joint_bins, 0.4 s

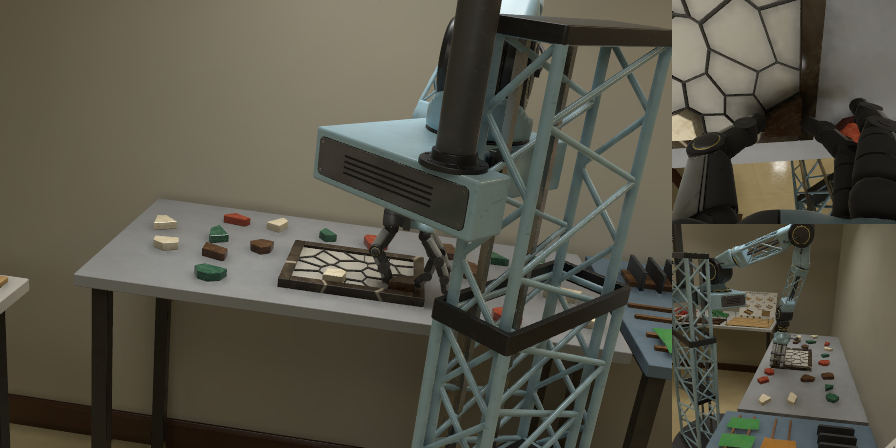R joints 61 62 24 136 60 -26 38, 350 -221 48, -5 1 -100, -81 -59 4, 46, tips 0 -36 176, 30 94 177, 0 33 178, -30 95 176. Torso joints 733. Base. Camera -647 968 681, 68 -66 -33, -67 -74 11

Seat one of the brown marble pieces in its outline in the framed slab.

128 129 128 127 127 127 128 86 128 125 128 128 128 128 128 132 128 128 128 128 128 128 128 128
